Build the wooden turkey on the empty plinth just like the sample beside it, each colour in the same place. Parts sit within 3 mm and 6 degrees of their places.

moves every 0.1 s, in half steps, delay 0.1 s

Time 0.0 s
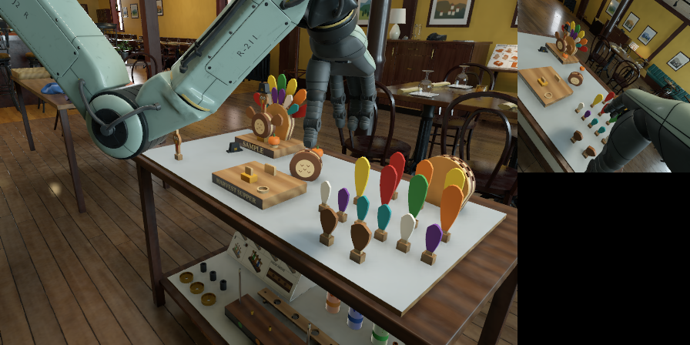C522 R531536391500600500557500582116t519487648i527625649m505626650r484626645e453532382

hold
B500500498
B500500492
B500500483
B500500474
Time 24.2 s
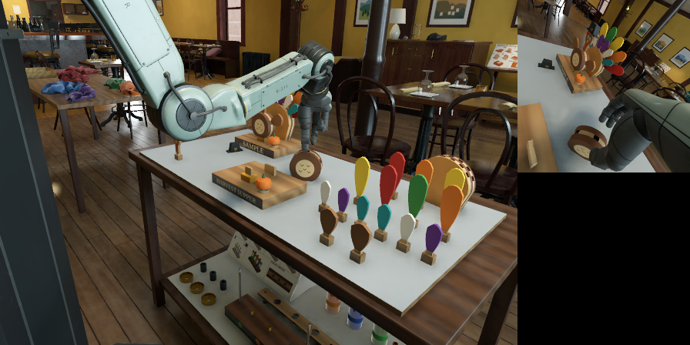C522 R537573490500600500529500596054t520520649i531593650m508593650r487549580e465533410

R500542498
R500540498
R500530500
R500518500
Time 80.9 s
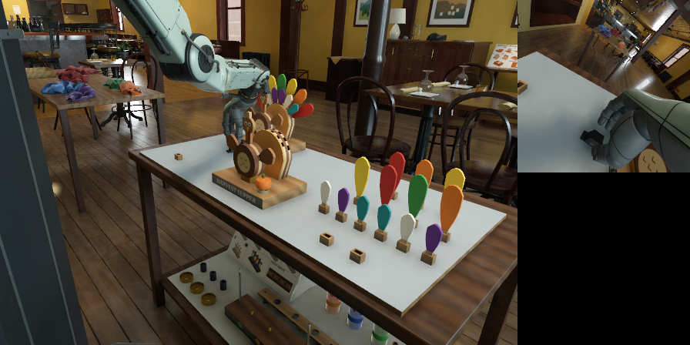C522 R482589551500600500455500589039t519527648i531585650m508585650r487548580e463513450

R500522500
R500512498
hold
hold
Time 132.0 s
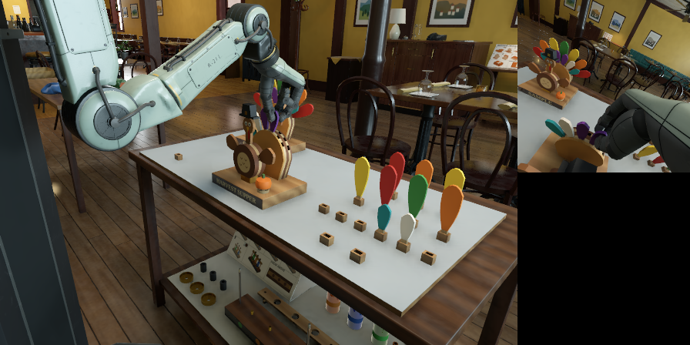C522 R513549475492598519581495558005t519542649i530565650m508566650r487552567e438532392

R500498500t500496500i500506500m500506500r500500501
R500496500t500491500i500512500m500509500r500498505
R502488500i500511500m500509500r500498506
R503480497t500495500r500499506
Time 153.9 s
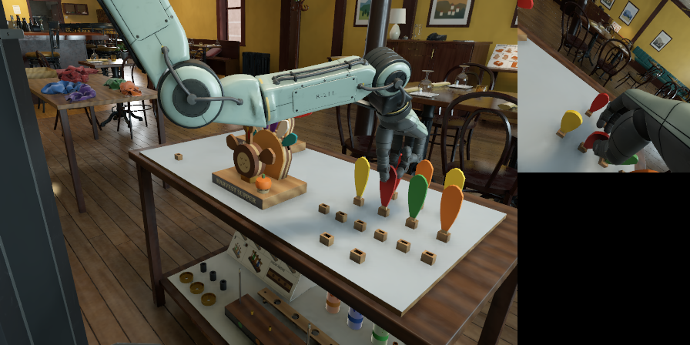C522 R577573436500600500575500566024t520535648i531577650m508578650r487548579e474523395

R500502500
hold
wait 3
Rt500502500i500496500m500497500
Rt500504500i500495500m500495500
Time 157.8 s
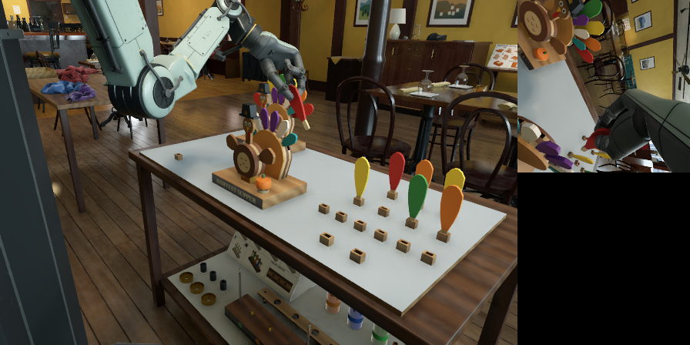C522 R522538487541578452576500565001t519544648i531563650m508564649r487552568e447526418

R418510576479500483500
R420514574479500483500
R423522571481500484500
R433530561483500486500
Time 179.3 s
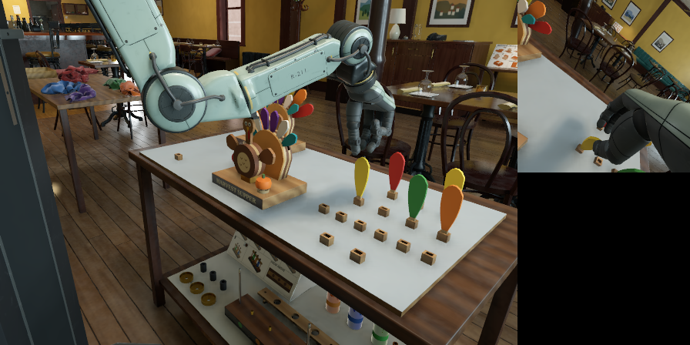C522 R564563448499600499576501565024t519535649i530578650m508577650r487548579e465526398

R503554497
R498540502
R498526502
hold
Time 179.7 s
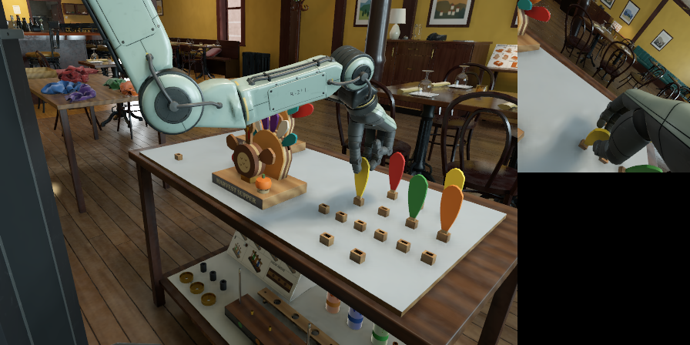C522 R565573448500600500576500565024t519535649i530578650m508577650r487548579e465526397

R498504500
hold
hold
Rt500502500i500499500m500498500
Rt500505500i500496500m500495500
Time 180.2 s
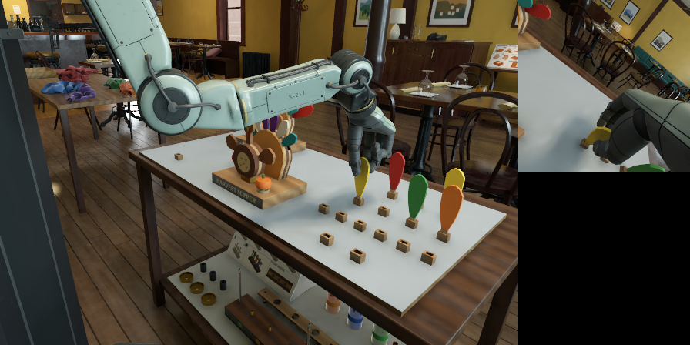C522 R565574448500600500576500565024t519535649i530578650m508577650r487548579e464527397

Rm500495500
Rt500504500i500496500m500495500
Rt500504500i500496500m500495500
Rt500504500i500496500m500495500
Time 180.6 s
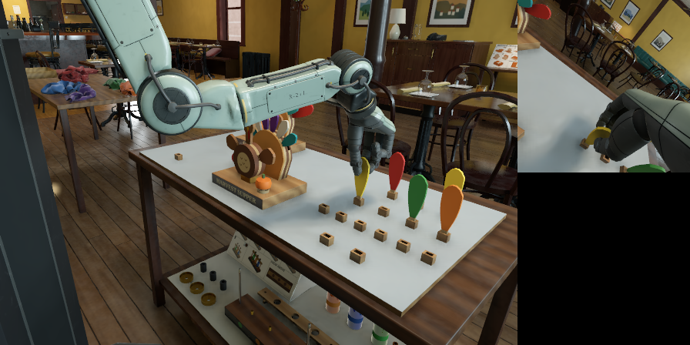C522 R565574448500600500576500565013t520540649i530573650m508571650r487548579e464527397

Rt500504500i500496500m500495500
Rt500504500i500495500m500495500
Rt500504500i500495500m500494500
Rt500499500i500495500m500500499
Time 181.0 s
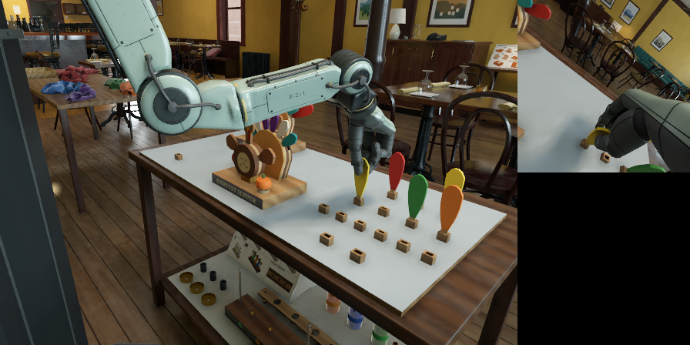C522 R565574448500600500576500565004t520544649i531568650m508566651r487548579e464527397

Ri500495500
Rt501510497i499498499m500495498r500500499
Rt501518494i499496497m499491497r500500497
Rt502523492i498493496m499489496r500500496
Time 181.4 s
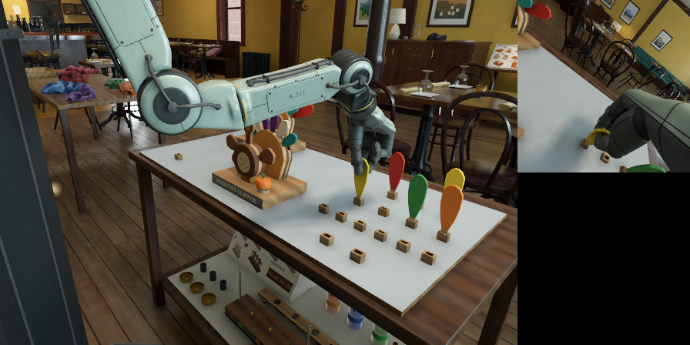C522 R565574448500600500576500565003t520544649i531565650m508565650r487548579e464527397

R500498500t502521493
R500490500t502520493r500500497
R500478502m499489495r500500497
R495464511r500500497
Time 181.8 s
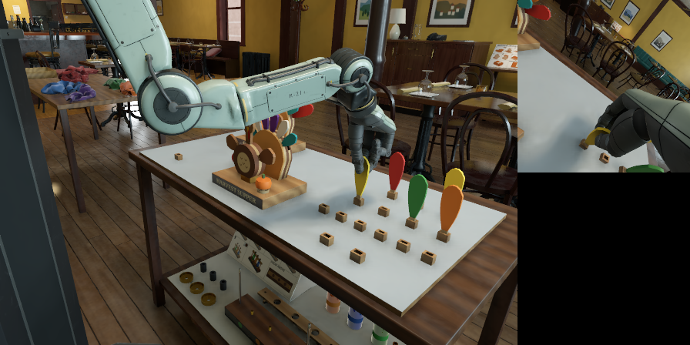C522 R565573448500600500576500565001t520545649i530566650m508565650r487549574e464527397

R490456525498500500500r500501497
R485456550495500497500
R477458575493500494500r500501497
R467460585493500494500
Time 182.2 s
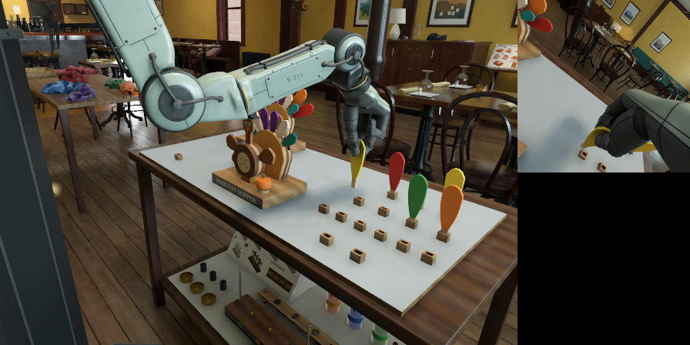C522 R562564456502600497576500565001t520545649i530566650m508564650r487549571e465526400

R461462585492500492500r500501498
R450462579492500492500
R441462571492500492500r500502499
R436462568492500492500
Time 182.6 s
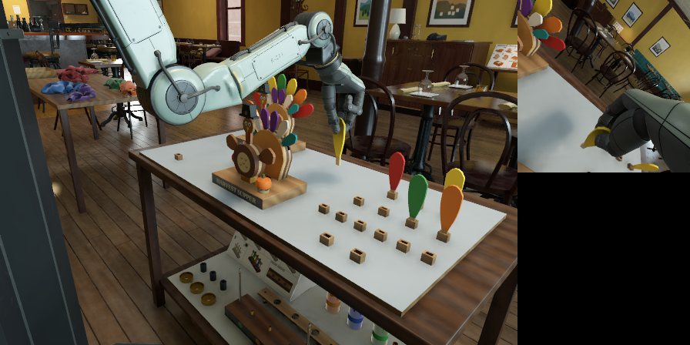C522 R553555474508599491576500564001t520545649i530566650m508564650r487551568e463525407

R432460567491500494500
R430458566491500494500
R428460566492500492500
R427460560492500492500
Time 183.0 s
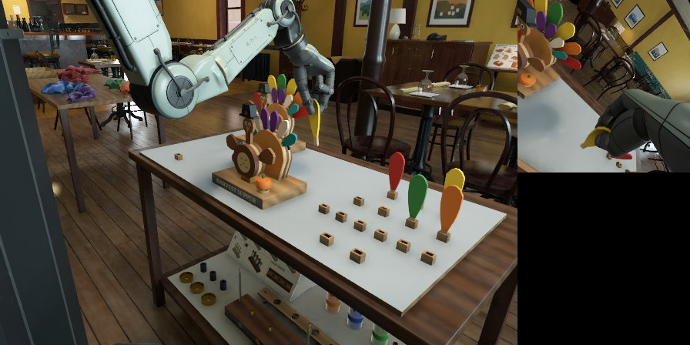C522 R538546488514598484577499564001t520545649i530566650m508564650r487552568e458525415

R426460549492500492500
R418462537492500492500
R410464527489500493500
R410468511491500496500t501519493m499489494
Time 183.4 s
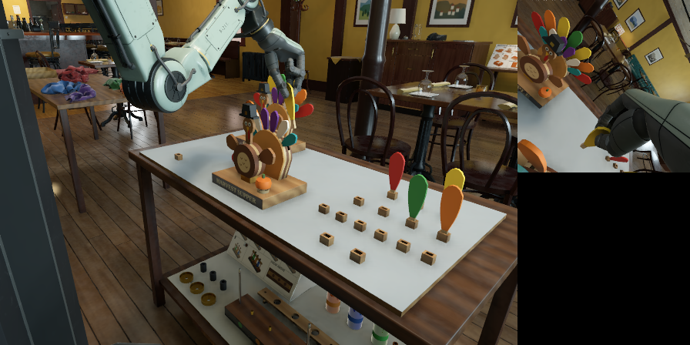C522 R520537498521595477577498564001t520545649i530566650m508564650r487552568e452524422

R415476494495500497500
R435494479497500497500
R459510472
R482516480
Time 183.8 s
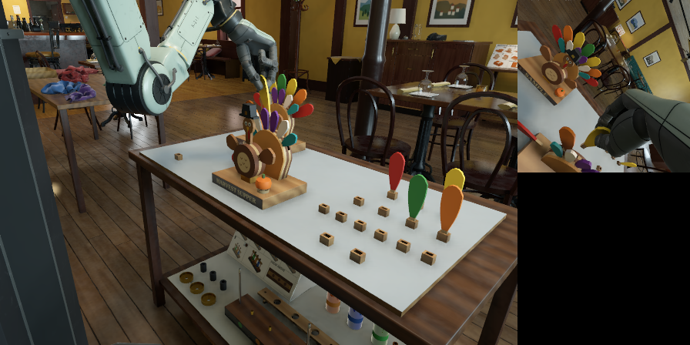C522 R503533496525593474577498564001t520545649i530566650m509564650r487552568e445525422

R496516491
R501510496
R502502498498500502500
hold
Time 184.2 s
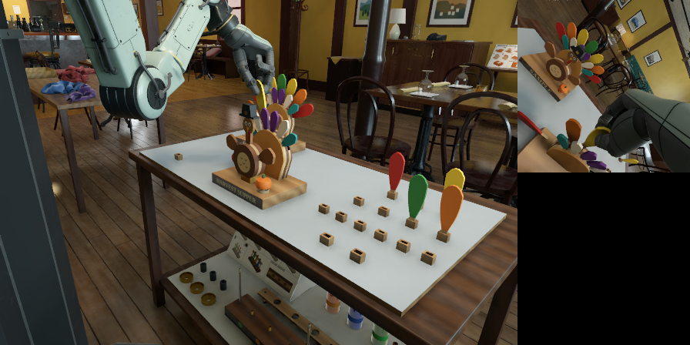C522 R502536494524593473577499564001t520545649i530566650m509564650r487552568e443527418

R500500500
hold
hold
R500502500
R502506500498496502500m498488493
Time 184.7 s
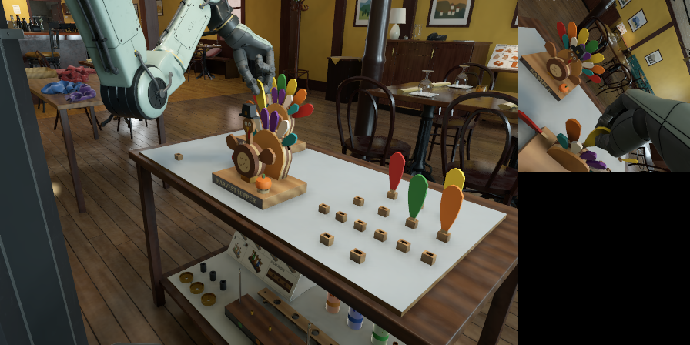C522 R502536494524593473577499564001t520545649i530566650m509564650r487552568e443527419

R502508500495494503500
R502508498
R503508497500498500500
R503508497500498500500
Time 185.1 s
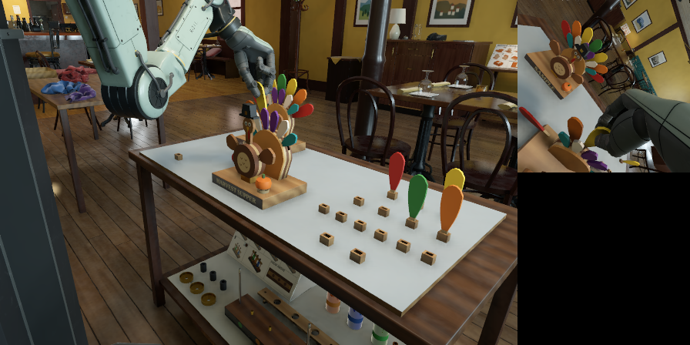C522 R503538494523593471575502566000t520545649i530566650m508564650r487552568e444527418

R503508497
R503508497
R502508498
R500508498
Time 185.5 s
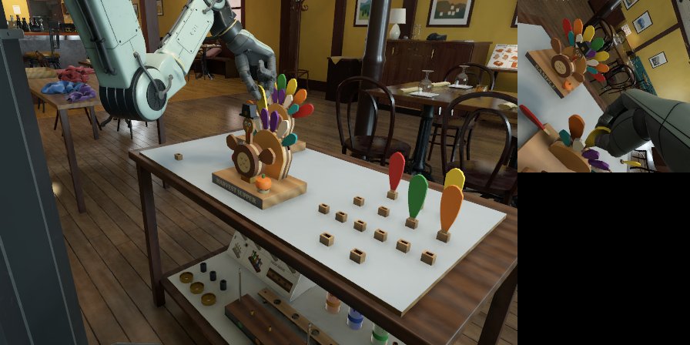C522 R503540493523593472574502567000t520545649i530566650m508564650r487552568e443527417

R501510496
R503510497
R503508497
R503508497
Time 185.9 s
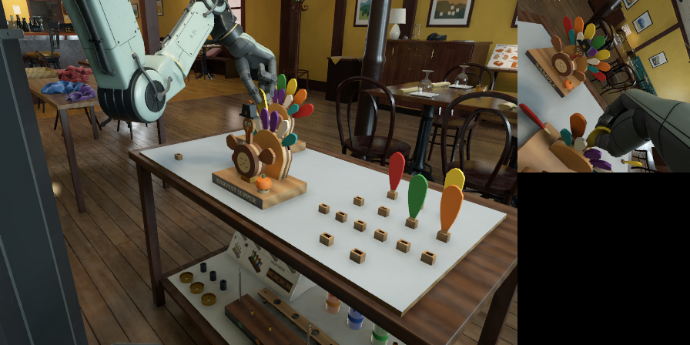C522 R504542493523593472574502567000t520545649i530566650m508564650r487552568e443528416

R501510496
R500508498
R502504498
hold
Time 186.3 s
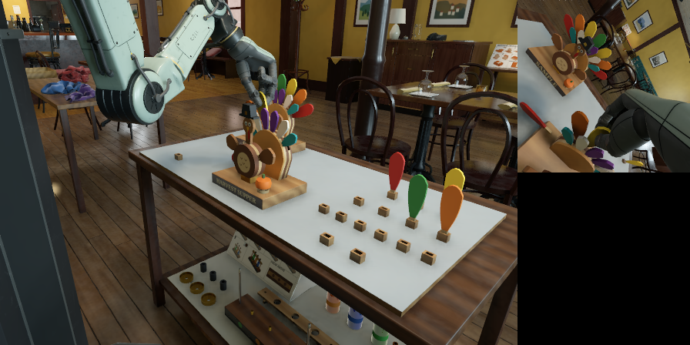C522 R504543492523593472574502567000t520545649i530566650m508564650r487552568e443528414

hold
R500502500t500514495i499495498m499491495
Rt500505499i500498500m500497499
R500500500t500499500i500501500m500501500
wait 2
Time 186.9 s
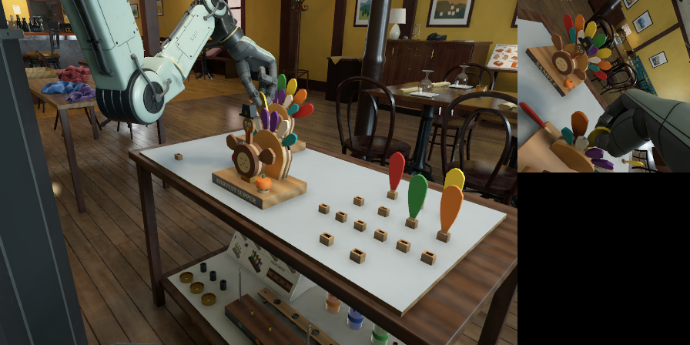C522 R504543492523593472574502567003t520544649i531567650m509565650r487552568e443528415

Rt500500499i500501500m500501500
Rt500498500i500503500m500503500
Rt500493500i500508500m500510500r500499503
R497490503t500490500i500510500m500512500r500499506
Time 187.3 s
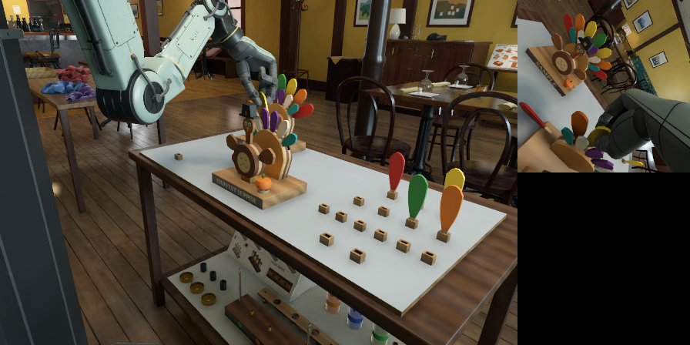C522 R504543492523593472574502567006t520542649i530568650m509567650r487552568e443528414

R494478507t500494500i500507500m500509500r500499506
R492462510r500499506
R489448514r500498505
R497440512r500498505
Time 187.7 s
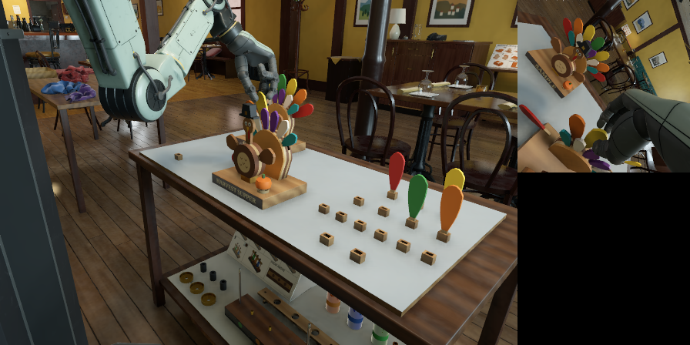C522 R503539494523593472574502567025t520534649i530578650m509578650r487550575e443527417

R512444501502500502500
R541464480503502503500
R568488462505502503500
R583508451507500506500
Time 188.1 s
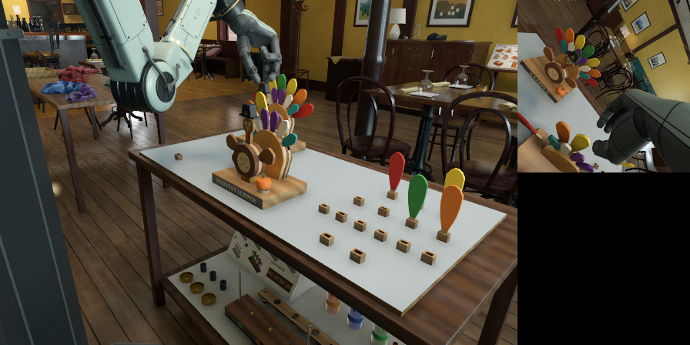C522 R506528493522594473575501567025t520534649i530578650m509578650r487548580e447524423

R590522446507500506500
R590528446507500506500
R587528448507500504500
R588528446507502504500
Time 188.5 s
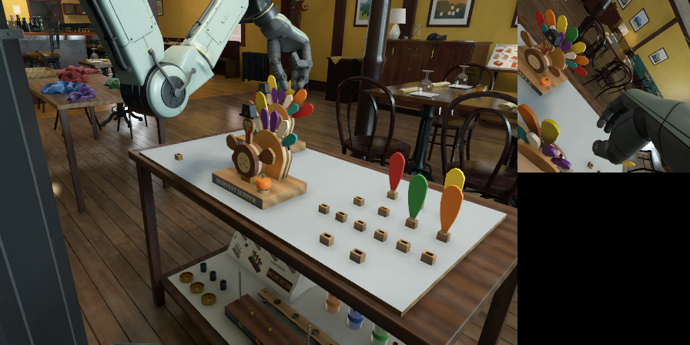C522 R526532482518596478575502567025t520534649i530578650m509578650r487548580e454525416

R590530444507502504500
R590528446505500503500
R587528448505500503500
R587528448507502504500
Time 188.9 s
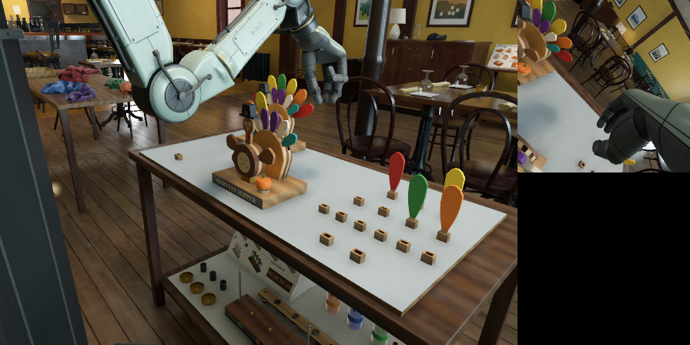C522 R545538470514597483575501566025t520534649i530578650m509578650r487548580e461525410

R590528446507502504500
R590528446507500504500
R587528448507500504500
R588528446507502504500
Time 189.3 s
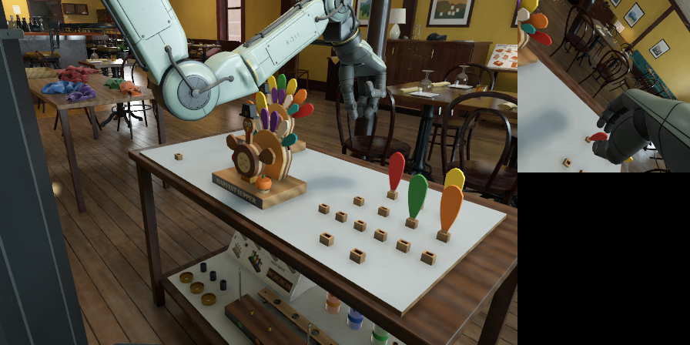C522 R565544459510599488575501566025t520534649i530578650m509578650r487548580e471523406

R590530446507502504500
R589530448505500503500
R587528448505500503500
R585526451507500504500
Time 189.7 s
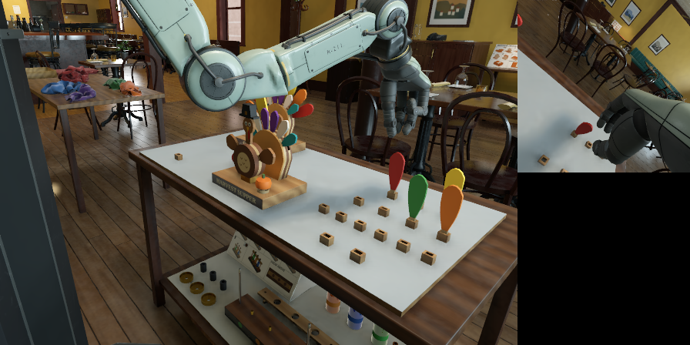C522 R585551447505600493576501565025t520534649i530578650m509578650r487548580e483517402

R582526453507500504500
R575524455505502503500
R566524461504502501500
R554530469504500501500
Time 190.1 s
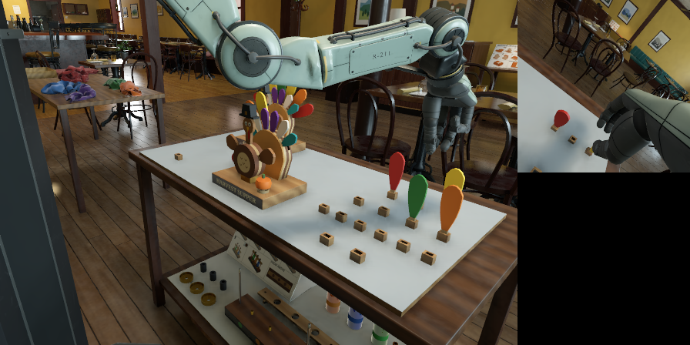C522 R603557436501600498576501565025t520534649i530578650m509578650r487548580e498507398

R540542478
R525550489
R509554498500500500500
R502548502
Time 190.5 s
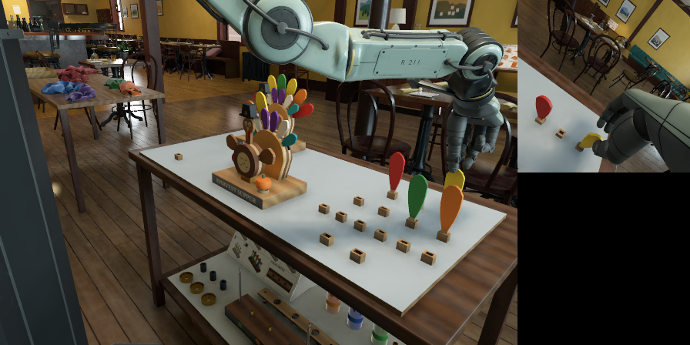C522 R612566430500600500576500565025t520534649i530578650m509578650r487548580e508497396

R499534504500500498500
R497520503
R498510502
hold
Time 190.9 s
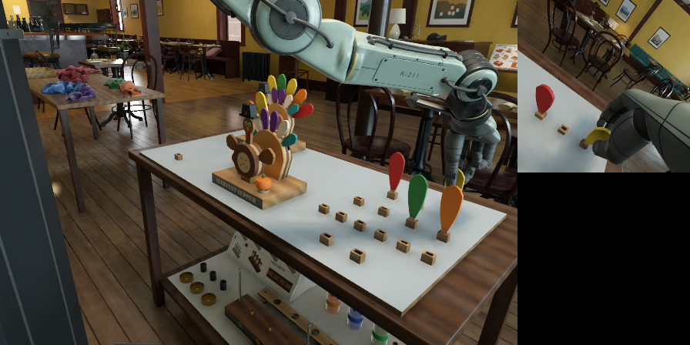C522 R612574430500600500576500565025t520534649i530578650m509578650r487548580e510495396

hold
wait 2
Rt500503500i500498500m500497500
Rt500505500i500496500m500495500
Rt500505500i500496500m500495500
